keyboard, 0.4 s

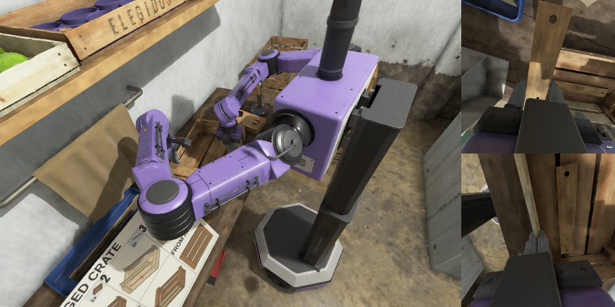R -62 694 645, 0 100 0, -95 0 31, 6. L -274 624 512, 0 100 0, 31 0 95, 43. Base. Camera 1628, -7 74 67, 100 10 0

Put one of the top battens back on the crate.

R> f1 x6 L> x10
